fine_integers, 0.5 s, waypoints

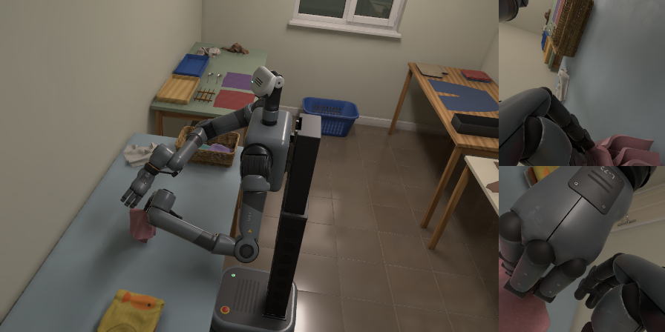R 540 235 1017, 53 -1 -85, 4 100 1, 42, tips 17 18 124, 26 76 125, 6 76 124, -15 76 121. L 463 241 971, 53 0 -85, -3 100 -2, 1, tips 16 -33 124, 24 -50 125, 6 -51 126, -13 -48 121. Base. Camera -18 1423 2098, 7 -82 -57, -98 -15 9
54049,23450,101738,577,25813,40,4174,1699,1756,12356,2618,7591,12469,560,7569,12437,-1515,7562,12100,46346,24134,97107,-464,25859,-160,124,1647,-3298,12362,2374,-5023,12487,560,-5121,12598,-1261,-4754,12079,0,0,0

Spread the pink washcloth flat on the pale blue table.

53918,23448,101718,571,25815,45,4177,1689,1798,12362,2587,7567,12471,560,7585,12411,-1561,7592,12096,46346,24103,97077,-461,25848,-154,0,2044,-6398,11066,2267,-3143,11561,560,-3987,11992,-1269,-4743,12079,55,0,1
